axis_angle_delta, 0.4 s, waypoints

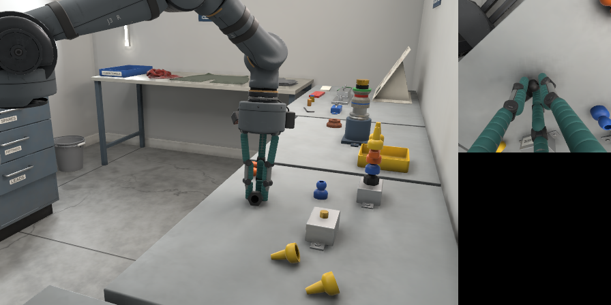R 494 -402 18, -15 -2 -99, 98 14 -15, 23. Camera -302 -646 369, 89 35 -30, 37 -93 1

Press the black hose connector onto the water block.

position: -0.3 -0.2 3.4; rotation: -0.18 0.40 0.90 2.3; gripper: 0.0
